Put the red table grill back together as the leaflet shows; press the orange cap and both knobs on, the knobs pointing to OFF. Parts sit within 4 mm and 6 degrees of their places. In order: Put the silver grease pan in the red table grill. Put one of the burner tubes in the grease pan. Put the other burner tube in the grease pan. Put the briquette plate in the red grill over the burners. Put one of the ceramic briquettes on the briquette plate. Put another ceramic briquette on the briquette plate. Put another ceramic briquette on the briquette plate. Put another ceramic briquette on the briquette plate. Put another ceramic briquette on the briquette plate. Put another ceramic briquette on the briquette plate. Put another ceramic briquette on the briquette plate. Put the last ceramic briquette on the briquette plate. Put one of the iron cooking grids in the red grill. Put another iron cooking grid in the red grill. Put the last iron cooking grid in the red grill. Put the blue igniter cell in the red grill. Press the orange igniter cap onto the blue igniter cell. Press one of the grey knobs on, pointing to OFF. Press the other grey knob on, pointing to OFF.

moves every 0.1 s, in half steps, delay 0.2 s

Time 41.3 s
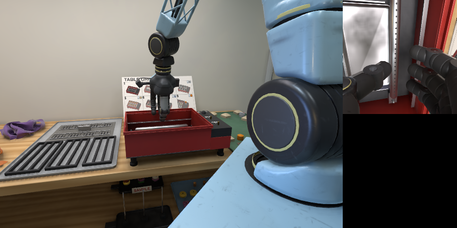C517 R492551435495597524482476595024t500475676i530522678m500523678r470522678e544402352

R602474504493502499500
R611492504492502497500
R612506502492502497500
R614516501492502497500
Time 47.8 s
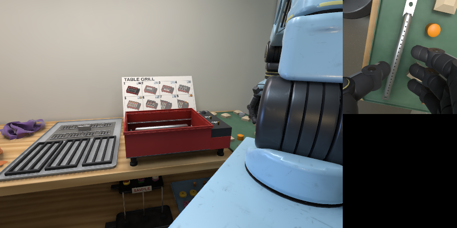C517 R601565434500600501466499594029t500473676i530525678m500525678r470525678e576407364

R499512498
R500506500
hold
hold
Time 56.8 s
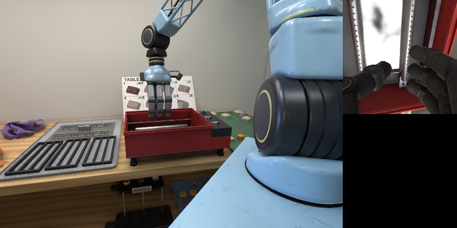C517 R482549422504597477520477405024t500475676i530522678m500522678r470522678e554414383

R402498551505500502500
R402498551505500502500
R402498551507500501500
R402500551507500501500
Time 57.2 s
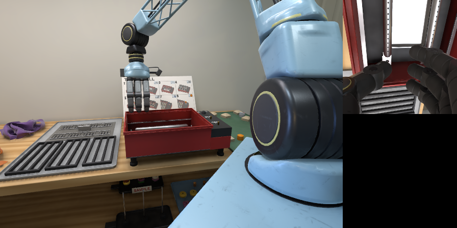C517 R461547433503598480520479404024t500475676i530522678m500522678r470522678e543423396

R402500551505500502500
R401500554505500502500
R402498551508500503500
R401498549
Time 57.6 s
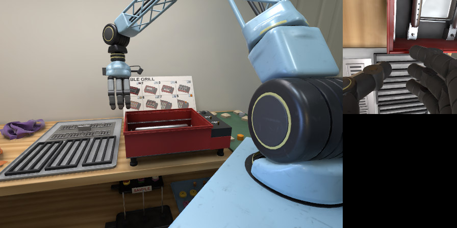C517 R440547444503598483520482404024t500475676i530522678m500522678r470522678e529433405

R402498551507500501500
R401502554507502501500
R402502551508502503500
R404510550
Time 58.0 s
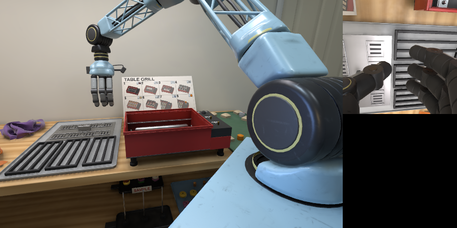C517 R419547455503599487520486403024t500475676i530522678m500522678r470522678e512446411

R406520549507500501500
R411538547507500501500
R422550540507500501500
R440568532505500502500
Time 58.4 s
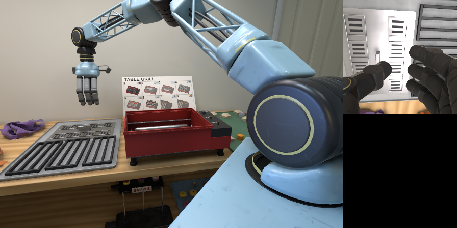C517 R399550465502599490520490403024t500475676i530522678m500522678r470522678e493463414

R459574522
R480564513
R492546508503500503500
R496526502
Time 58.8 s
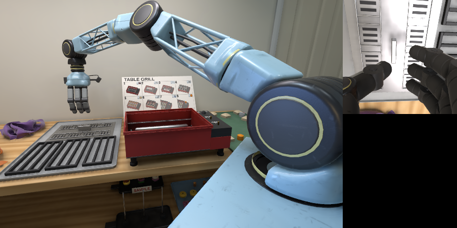C517 R388564471502600492520492402024t500475676i530522678m500522678r470522678e482479415

R500512500
R500504500
hold
hold
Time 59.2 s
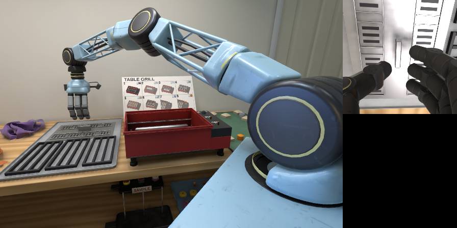C517 R387569472501600493520493402024t500475676i530522678m500522678r470522678e483480415

R500508500
R502518499
R502536499
R502546499e500522511
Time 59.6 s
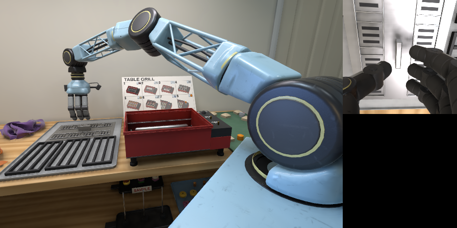C517 R387571472501600493520493402024t500475676i530522678m500522678r470522678e483480415

R500550500e498524510
R500544500t500502500i500498500m500498500r500499500e495520509
R499534498t500505500i500495500m500495500r500496500e498514505
R500524500t500505500m500495500e497510503
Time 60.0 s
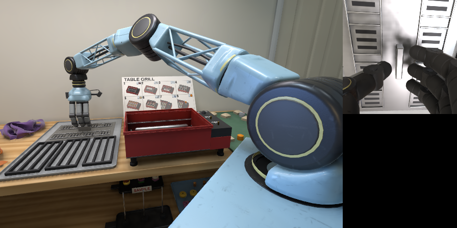C517 R387581472501600493520493402023t500475676i530522678m500522678r470522678e482484417

R501512502t500505500i500495500m500495500r500496500e499506503
R500504500t500505500i500495500m500495500r500496500e502504504
R500502500t500505500i500495500m500495500r500496500
Rt500505500i500495500m500495500r500496500
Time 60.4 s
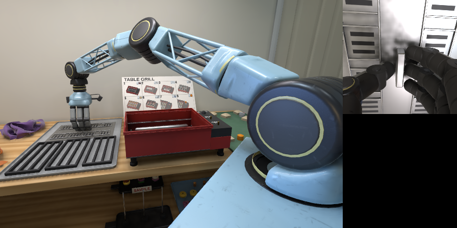C517 R387584472501600493520493402012t500481676i530516678m500516678r470517678e482486418

Rt500500499i500500499m500500499r500496501
Rt500506497i500496498m500496498r500498499
Rt500518492i500490496m500489496r500492497
Rt500529485i500484493m500483493r500486493
Rt500531483i500482493m500481493r500484493
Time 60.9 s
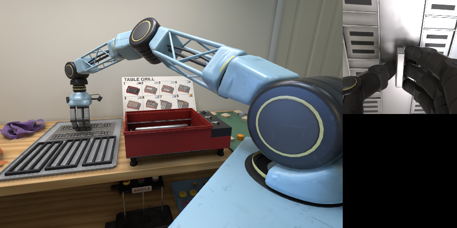C517 R387584471501600493520493402008t500483676i530515678m500515678r470515678e482486418

Rm500482492
hold
Rm500482492
hold
R503498501
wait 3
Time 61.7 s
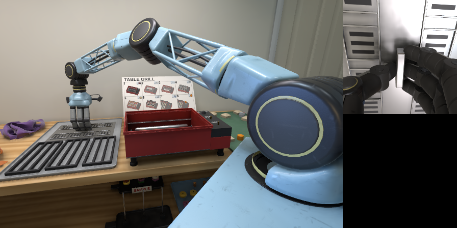C517 R387585472501600493520493402006t500485675i530514678m500514678r470514678e482486418

hold
R500488500
R500476500
R501452497
R503428497
R508400492
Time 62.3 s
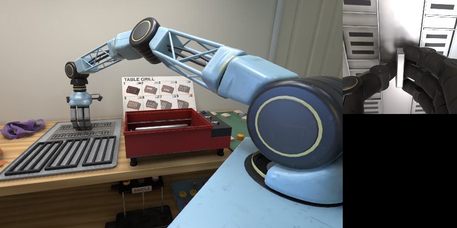C517 R387583472501600493520493402006t500485675i530513678m500514678r470514678e483484417

R515390485
R525386476
R535394465499500498500
R547410452
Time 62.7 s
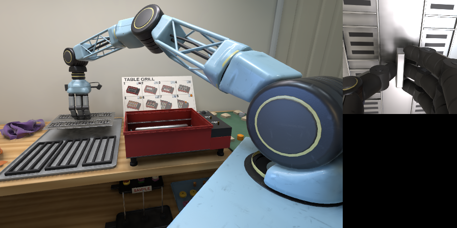C517 R389563470501600493520493402006t500485675i530513678m500514678r470514678e488471415

R560424442
R571444432
R576460428r500484492e579410472
R578478423
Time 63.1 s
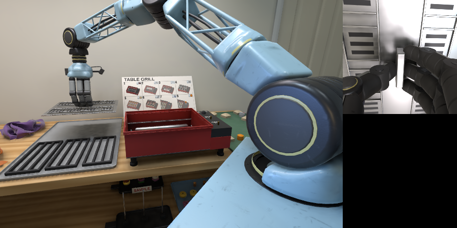C517 R398548461501600494520493402006t500485675i530513678m500514678r470514678e497455411

R580488422
R581492421
R582492423
R585494429
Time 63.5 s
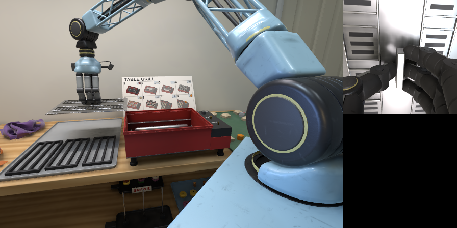C517 R416543443501600494520494402006t500485675i530513678m500514678r470514677e517433401

R586494432
R591494439
R595494443
R599494453
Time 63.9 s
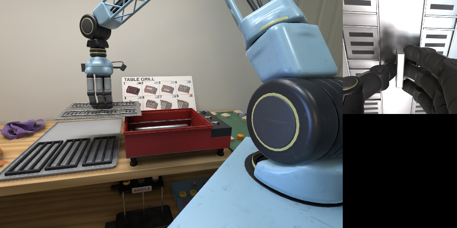C517 R435543428501600494520494402006t500485675i530513678m500514678r470514677e531420389

R603494462
R608492477
R611492494
R609494510
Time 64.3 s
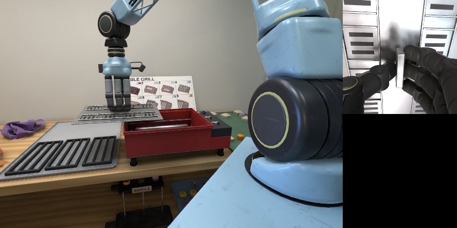C517 R456543419501600493520493402006t500485675i530513678m500514678r470514677e543410375

R606496519
R602498524e539488470
R595502522e534492479
R573508517e522496486
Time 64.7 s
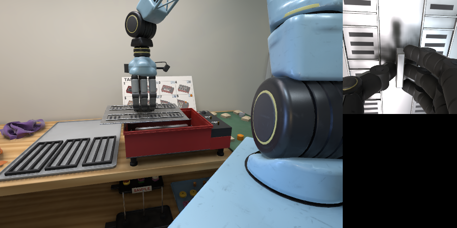C517 R479543421500600493520493402006t500485675i530513678m500514678r470514677e553405365

R546510511e511500495
R521506504e503502501
R507502501e499502503
Re496502502
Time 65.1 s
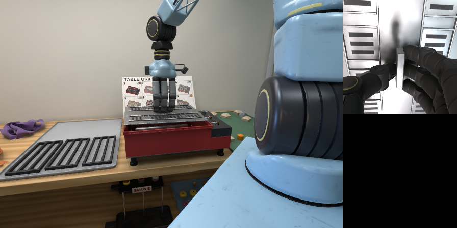C517 R492546424501600493520493402006t500485675i530513678m500514678r470514677e556405364

hold
hold
R498504501499500498500
R496516502498500496500
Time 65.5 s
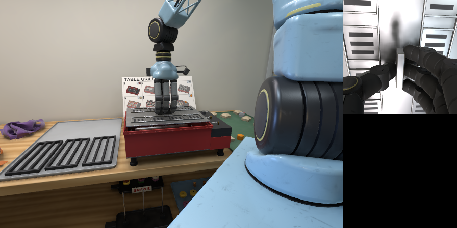C517 R493546424501600493520493402006t500485675i530513678m500514678r470514677e556405365

R498534501
R500546500499502498500
R500546500
R500536500t500529485i500482492r500483493
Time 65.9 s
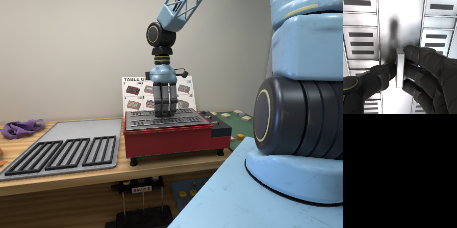C517 R492552424503600492519491402006t500485675i530513678m500514678r470514677e556408372

R500524500
R501518497t500523489i500486494m500486495r500487495
R500512500t500508497i500495498m500495498r500496498
R500504500t500499500i500501500m500501500r500500499
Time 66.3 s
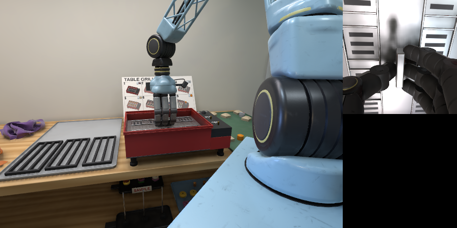C517 R492560424503600491519491402006t500485675i530513678m500514678r470514677e555410377

Rr500501500
R500500500i500501500
Rt500500499m500501500r500501500
Rt500498499i500503499m500503499r500503499
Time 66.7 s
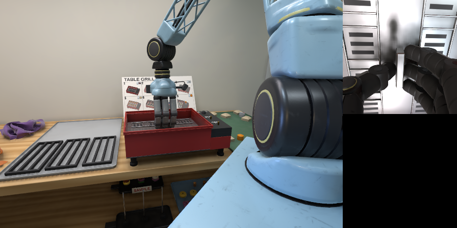C517 R492562424503600492519491402010t500483676i530515679m500516679r470516678e555411378

Rt500495500i500505500m500506500r500505500
Rt500494500i500505500m500504500
Rt500496501i500503500r500502501
hold
hold
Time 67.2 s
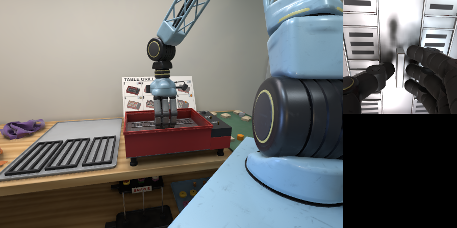C517 R492562424503600492519491402018t500479675i530519678m500520678r470520677e555411378

R499500498
hold
Rt500501500
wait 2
R500490500
R501478502500502500500
R505460507501516502500
R512450517503532501500
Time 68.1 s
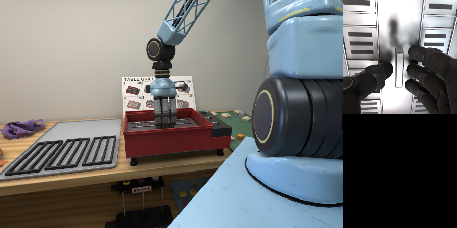C517 R492561424503600492519491402020t500477676i530521678m500520678r470521678e555410377

R525446533504550500500
R533452547507560501500
R540462557509564500500
R542470562508564499500
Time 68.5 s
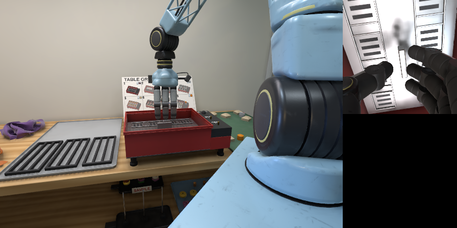C517 R496550429500600494491494401020t500478676i530521678m500520678r470521678e555406367

R541480561506558498500
R536486554504548498500
R527492538504528498500
R518494527504512498500
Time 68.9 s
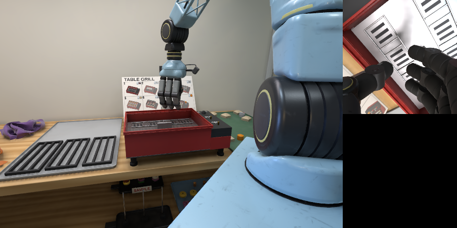C517 R503545440499600499453498412020t500478676i530521678m500520678r470521678e555405365

hold
R503498503
R500500500
hold
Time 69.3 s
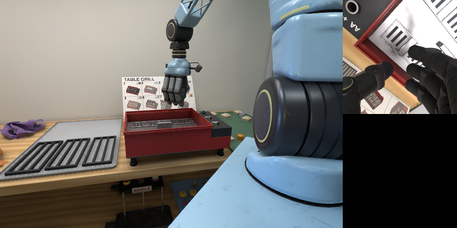C517 R508544447500600500442500419020t500478676i530521678m500520678r470521678e556406366

Rt500499500i500501500m500501500r500501500
Rt500490504i500514504m500510503r500515504
Rt500467507i500547505m500532506r500547505
Rt500445504i500578494m500554503r500577494
Rt500446498i500582477m500557496r500582477
